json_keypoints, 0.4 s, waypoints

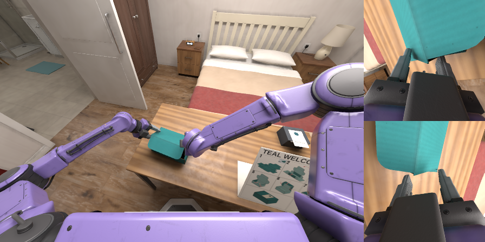R 404 -30 174, 44 10 -89, 90 0 44, 55. L 502 158 117, 23 -51 -83, -47 69 -55, 51. Base. Head 0 52. Camera 124 -2 717, 62 0 -79, 0 -100 0
{"right": {"points": [351.5, -41.0, 281.1, 371.0, -29.5, 157.5, 437.8, -29.5, 190.5]}, "left": {"points": [475.0, 219.2, 216.0, 485.6, 182.2, 96.9, 519.3, 133.3, 136.4]}, "base": [0.0, 0.0, 0.000], "head": [-0.001, 0.907]}

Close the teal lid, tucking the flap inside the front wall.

{"right": {"points": [388.7, 68.1, 295.9, 371.0, 75.2, 170.9, 444.5, 46.1, 184.5]}, "left": {"points": [478.6, 220.7, 215.9, 488.5, 183.5, 96.8, 522.8, 135.2, 135.9]}, "head": [0.001, 0.907]}
